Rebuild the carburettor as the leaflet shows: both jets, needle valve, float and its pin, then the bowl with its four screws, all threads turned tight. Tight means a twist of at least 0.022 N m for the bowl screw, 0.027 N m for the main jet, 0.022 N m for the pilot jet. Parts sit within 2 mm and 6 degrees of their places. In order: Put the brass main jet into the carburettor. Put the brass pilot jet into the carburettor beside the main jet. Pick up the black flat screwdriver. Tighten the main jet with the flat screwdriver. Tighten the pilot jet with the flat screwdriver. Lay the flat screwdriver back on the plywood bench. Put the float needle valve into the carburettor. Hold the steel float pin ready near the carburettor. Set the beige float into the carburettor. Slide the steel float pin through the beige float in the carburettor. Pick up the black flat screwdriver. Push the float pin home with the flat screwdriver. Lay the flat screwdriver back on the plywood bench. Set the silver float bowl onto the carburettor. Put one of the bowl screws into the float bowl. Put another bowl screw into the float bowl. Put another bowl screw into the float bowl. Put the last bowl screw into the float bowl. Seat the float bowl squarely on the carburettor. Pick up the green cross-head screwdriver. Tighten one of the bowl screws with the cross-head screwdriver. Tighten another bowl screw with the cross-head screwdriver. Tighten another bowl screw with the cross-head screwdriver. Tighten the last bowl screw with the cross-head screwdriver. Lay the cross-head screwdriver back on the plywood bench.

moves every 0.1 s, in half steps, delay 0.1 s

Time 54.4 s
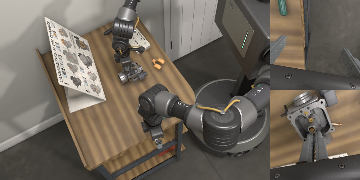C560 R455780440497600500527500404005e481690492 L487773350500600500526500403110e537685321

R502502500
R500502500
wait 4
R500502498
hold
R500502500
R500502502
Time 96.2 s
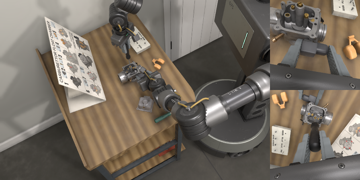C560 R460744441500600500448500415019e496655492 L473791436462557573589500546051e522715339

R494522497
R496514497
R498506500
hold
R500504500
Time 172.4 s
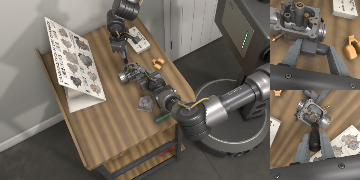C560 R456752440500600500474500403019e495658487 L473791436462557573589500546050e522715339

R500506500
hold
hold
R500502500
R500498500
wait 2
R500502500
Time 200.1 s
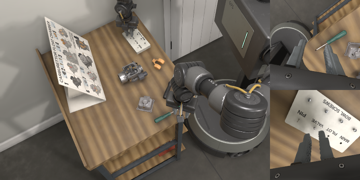C560 R457790502500600500597500475016e489693546 L515761366500600499408500538038e547664321

hold
R498518500
R498536500
R500546500e492522488
R500536500
R500520498
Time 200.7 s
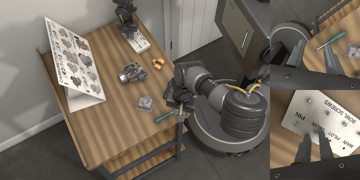C560 R457796502500600500597500475016e488696545 L515761366500600499408500538038e547664321

hold
hold
hold
R500500500500500500484
hold
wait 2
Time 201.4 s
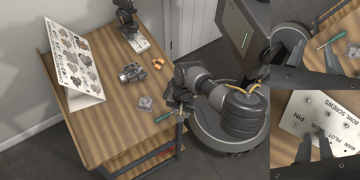C560 R457798501500600500597500475009e487697545 L515761366500600499408500538038e547664321

hold
hold
R502498500500476500500
R502498500500454500500
R504496501500440500500
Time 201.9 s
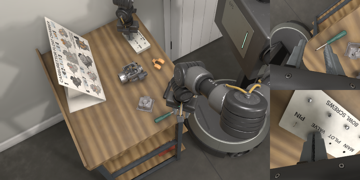C560 R457798501500600500599500484003e487697545 L515761366500600499408500538038e547664321

R504496501500438500500e501504504
R504496501500438500500
R504496501500438500500
R502496500500440500500
R502496500500444500500
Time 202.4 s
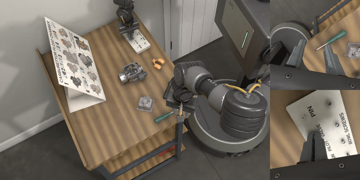C560 R458797502500600500594500535003e488697545 L515761366500600499408500538038e547664321

R502492500500462500500
R502488500
R502490502
hold
hold
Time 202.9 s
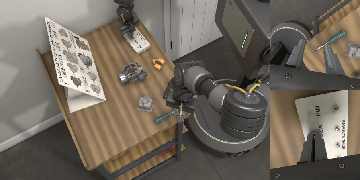C560 R458795502500600500584500555003e488695546 L515761366500600499408500538038e547664321

hold
R500484498
R499468496
R499462486500504500500
R499470471500512498500
R497470447500522498500
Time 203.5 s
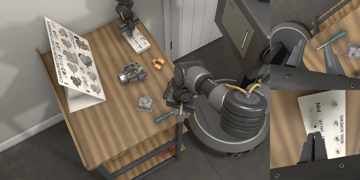C560 R458790500500600500585500553003e488693546 L515761366500600499408500538038e547664321

R496464422500530500500e482476442
R494456399500538500500
R494452385500544500500
R494454375500548500500
R494462373500550500500
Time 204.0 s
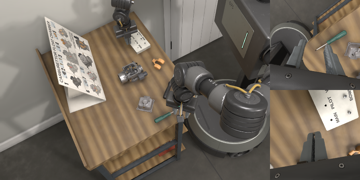C560 R457780478500600500597500526003e484688531 L515761366500600499408500538038e547664321

R495474371500550500500
R495484371500552500500e494490375
R494494377500548500500e502490374
R494496387500544500500e508494386
R496500412500534500500
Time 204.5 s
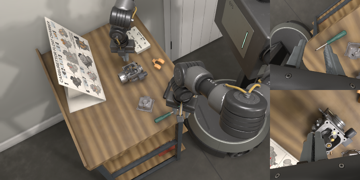C560 R455775445501600500598499481003e481686496 L515761366500600499408500538038e547664321

R497500438498524502500
R497500469498514502500
hold
hold
hold
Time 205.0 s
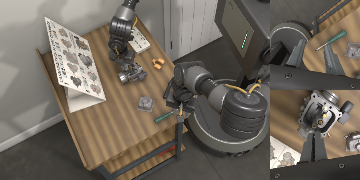C560 R454775437500600499595500469003e482687488 L515761366500600499408500538038e547664321

R500500500
R500508500
R500524502502498500500
R502530502
R502520502502500500500
hold
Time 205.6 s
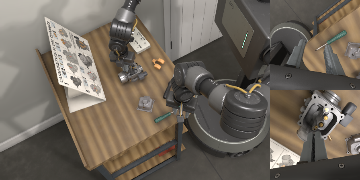C560 R454779437500600500595500470003e482690488 L515761366500600499408500538038e547664321

hold
hold
hold
R498504500
R498508500
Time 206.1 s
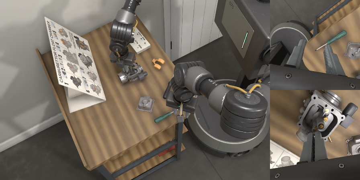C560 R454780437500600501595500469003e482690488 L515761366500600499408500538038e547664321

R500508500
hold
hold
R500500500
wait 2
R500500500500500500510
hold
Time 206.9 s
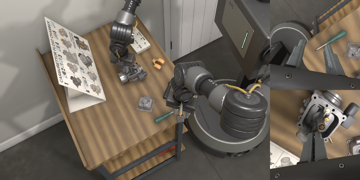C560 R454781437500600501595500469003e482691488 L515761366500600499408500538038e547664321

hold
hold
R500492500
R500480500
R500468500
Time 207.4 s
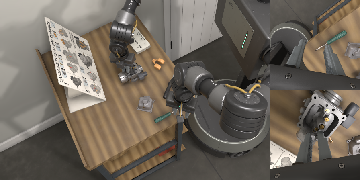C560 R454779437500600501595500469013e482690488 L515761366500600499408500538038e547664321

R502466500
R502474500
R500486500
hold
hold
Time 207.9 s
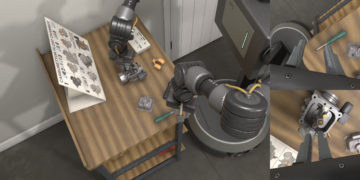C560 R454774437500600501595500469013e482687488 L515761366500600499408500538038e547664321

hold
R500494524500498500503
R499486553500494500500
R496476589498490500500
R496472613498486500500e501466610
R496476633500484500500
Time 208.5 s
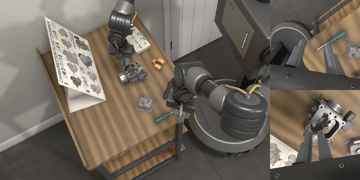C560 R454772446500600500596500473013e482685497 L515761366500600500408500538038e547664321

R497484640500482500500
R497504640500482498500
R496524637500482498500
R496544635500484500500e520520605
R495558627500484500500
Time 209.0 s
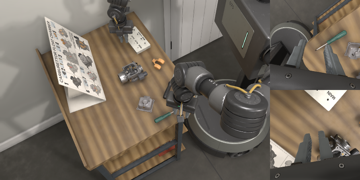C560 R453772482500600500599500489016e486683533 L515761366500600499408500538038e547664321

R497564617500486500500
R497564605500486500500
R497552583500490500500
R497538560502494500500
R499518530
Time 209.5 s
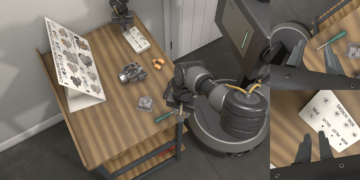C560 R452786508501600499600499500016e490691549 L515761366500600499408500538038e547664321

hold
R500500500500498500500
hold
R500500500500500500500
R502508500
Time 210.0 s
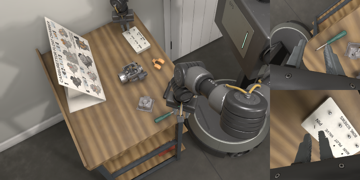C560 R452787510500600500600500501016e491691550 L515761366500600499408500538038e547664321

R502526500
R502538500e497534506
R500538500
R500526500
R500512500
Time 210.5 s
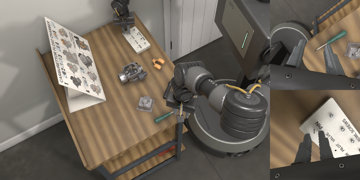C560 R452794510501600500600499501016e490697550 L515761366500600499408500538038e547664321

hold
hold
hold
R498500500500500500484
hold
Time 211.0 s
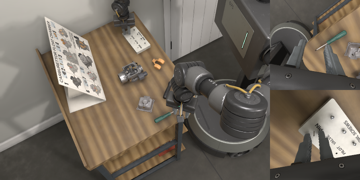C560 R452795510500600500600500501016e490697550 L515761366500600499408500538038e547664321

hold
hold
hold
hold
R500492500
R500484500
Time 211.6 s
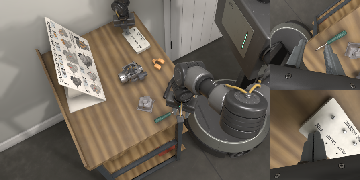C560 R452795510500600500600500501001e490697549 L515761366500600499408500538038e547664321

R500478500
R502482500
R502488500
hold
hold
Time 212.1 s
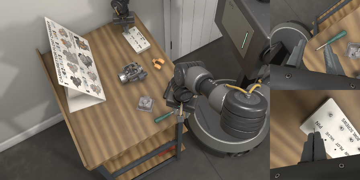C560 R452791510500600500600500501001e490695550 L515761366500600499408500538038e547664321

hold
R500482498
R501466496
R501462482500498500500
R502468464500494500500
R502466431500488500500
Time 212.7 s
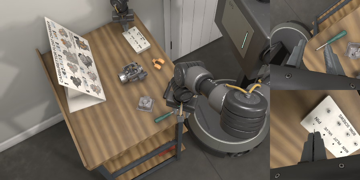C560 R453786508500600500600500501001e491693550 L515761366500600499408500538038e547664321

R502458407500482500500e479466437
R505450383500478500500
R507446373500476500500
R508452365500476500500
R508462363500476500500
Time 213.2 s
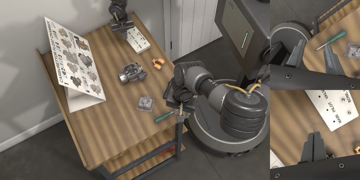C560 R454774480500600500598500520001e484684529 L515761366500600499408500538038e547664321

R507474359500474500500e486480376
R507484359500474500500e492486373
R506492363500474500500e499492372
R507498373498478500500e505500383
R506500399498482500500e507506406
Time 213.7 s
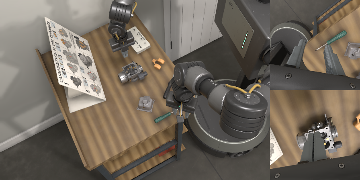C560 R455770449500600500592499538001e482682504 L515761366500600499408500538038e547664321

R504500432500488502500e508506434
R502500466500492502500e506500469
R500500488
hold
hold
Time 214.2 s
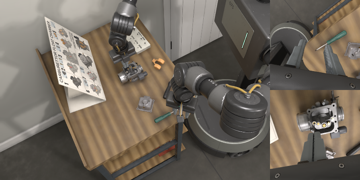C560 R455770437500600500589500546001e483682489 L515761366500600499408500538038e547664321

hold
R501514496496502499500
R503526492494502497500
R505534493
R503530496
R502520498
